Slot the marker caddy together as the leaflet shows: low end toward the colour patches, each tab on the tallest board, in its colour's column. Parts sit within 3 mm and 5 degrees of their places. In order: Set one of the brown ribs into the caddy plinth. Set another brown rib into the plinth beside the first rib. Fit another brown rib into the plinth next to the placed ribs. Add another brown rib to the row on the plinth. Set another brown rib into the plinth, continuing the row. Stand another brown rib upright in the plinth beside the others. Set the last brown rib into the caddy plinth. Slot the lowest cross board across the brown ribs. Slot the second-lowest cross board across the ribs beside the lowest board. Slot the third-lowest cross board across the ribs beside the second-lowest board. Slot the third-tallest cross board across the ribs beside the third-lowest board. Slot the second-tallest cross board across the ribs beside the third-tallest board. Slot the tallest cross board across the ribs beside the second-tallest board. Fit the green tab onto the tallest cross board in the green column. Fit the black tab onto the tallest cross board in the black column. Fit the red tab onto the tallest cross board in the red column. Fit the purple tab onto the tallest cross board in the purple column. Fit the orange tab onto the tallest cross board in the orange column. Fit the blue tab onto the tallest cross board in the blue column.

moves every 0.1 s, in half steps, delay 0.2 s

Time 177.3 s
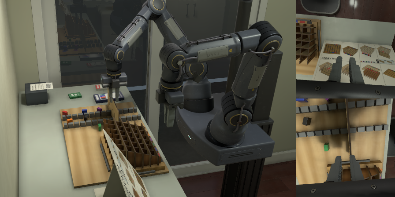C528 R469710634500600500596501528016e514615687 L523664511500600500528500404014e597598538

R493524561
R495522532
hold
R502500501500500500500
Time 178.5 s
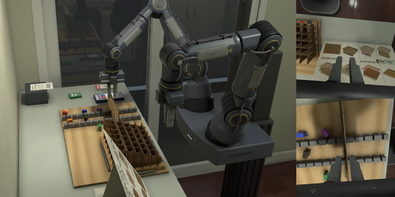C528 R466719656500600500596500528016e517616696 L523664511500600500528500404014e597598538

R503514500
R503504500
hold
R502498501500500500484
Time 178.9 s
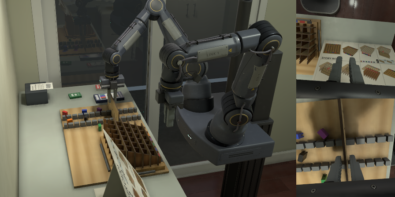C528 R466724655500600500596500528016e514619696 L523664511500600500528500404014e597598538

hold
hold
hold
hold
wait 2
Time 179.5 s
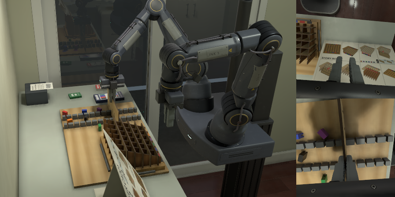C528 R466724655500600500596500528003e514619696 L523664511500600500528500404014e597598538

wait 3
R501500498
hold
hold
R503498500
R503486500
R501468498
R501436498
R501408498
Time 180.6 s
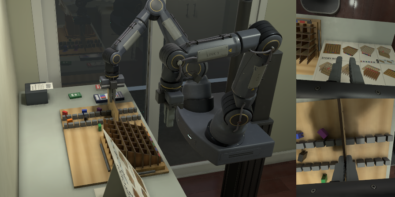C528 R466723655500600500596500528003e515618696 L523664511500600500528500404014e597598538

R501390486
R505388465
R507400431
R508424404
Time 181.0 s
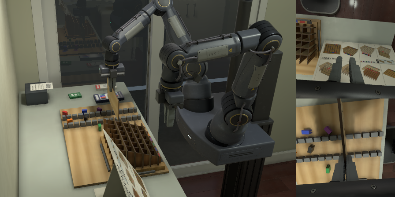C528 R466706654500600500596500528003e523612695 L523664511500600500528500404014e597598538

R509454379
R510480369
R511496368e435526438
R509498367
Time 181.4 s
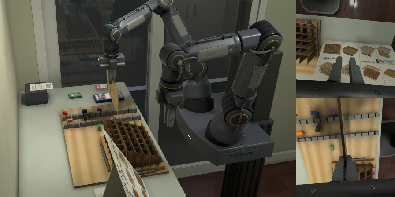C528 R467689635500600500596500528003e521610688 L523664511500600500528500404014e597598538

R511498365
R511498368
R511500371
R509500379
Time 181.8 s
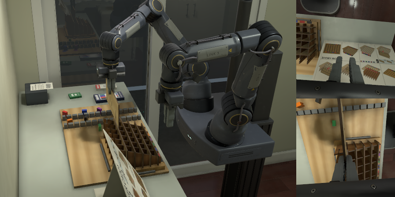C528 R469689607500600500596500528003e508615673 L523664511500600500528500404014e597598538

R508502407
R506506438
R503514467
R503520490
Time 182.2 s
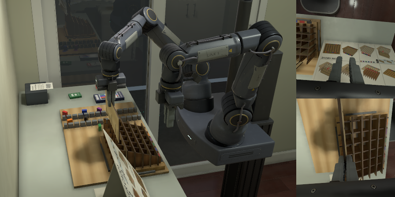C528 R471689582500600501596500528003e502621653 L523664511500600500528500404014e597598538

R502514501
hold
hold
hold
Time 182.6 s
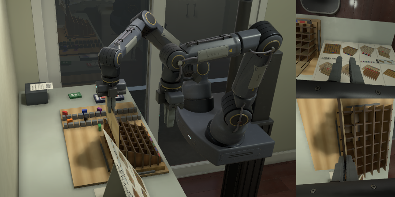C528 R471693577500600500596500528003e501623649 L523664511500600500528500404014e597598538

hold
hold
R502498504
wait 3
R500504503
R500510503
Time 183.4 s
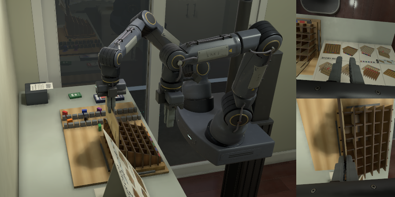C528 R471693577500600500596500528003e501623649 L523664511500600500528500404014e597598538

R502522504
R503532502e487516500
R502536501
R500538503
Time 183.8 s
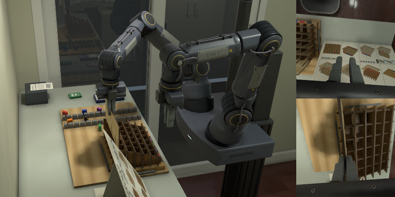C528 R471696578500600500596500528003e501624649 L523664511500600500528500404014e597598538

R502538501
R502538501
R503538502
R502538504
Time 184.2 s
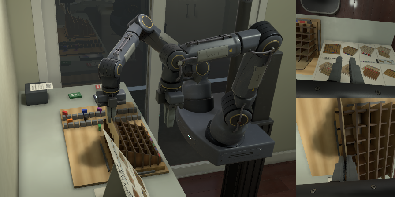C528 R471705577500600500596500528003e498627649 L523664511500600500528500404014e597598538

R502538501
R502538501
R500532503
R500528503
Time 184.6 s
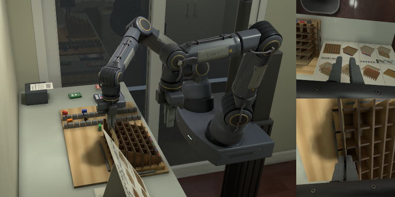C528 R471713577500600500596500528003e496630648 L523664511500600500528500404014e597598538

R502520501
R502512501500500500510
hold
hold
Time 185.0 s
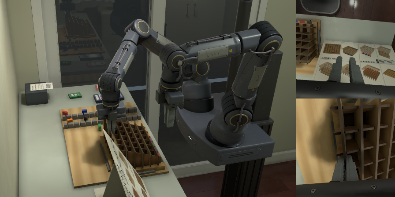C528 R471719577500600500596500528003e495632647 L523664511500600500528500404014e597598538

hold
hold
R503498502
hold
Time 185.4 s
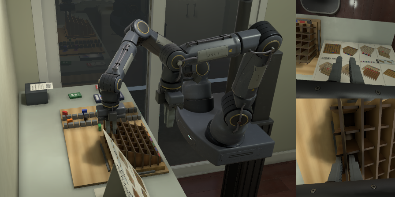C528 R471720577500600500596500528013e495632647 L523664511500600500528500404014e597598538

hold
hold
R502484501
R502468501
R502446504
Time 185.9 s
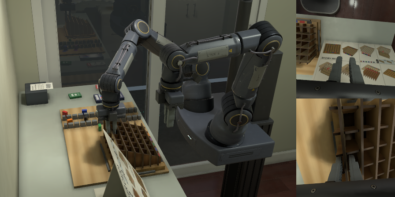C528 R471719577500600500596500528013e495632647 L523664511500600500528500404014e597598538

R498434512500500500510
R489444532500502500500
R481464556500504500500e504484547
R471486582500504500500
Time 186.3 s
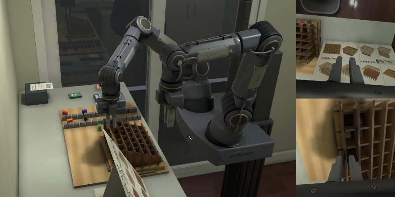C528 R471710578500600500596500528013e497628649 L523664511500600500528500404014e597598538

R464498599500504500500
R463512611500506500500
R463528611500506500500
R461558610500506500500
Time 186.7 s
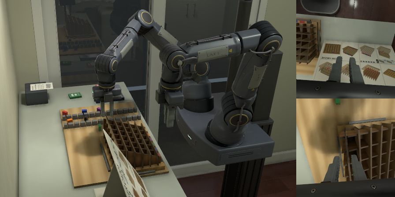C528 R464706596500600500597500525023e499624665 L523664511500600500528500404014e597598538

R465586598500504500500
R473600578500504500500e474542538
R481598556
R491572531500502500500
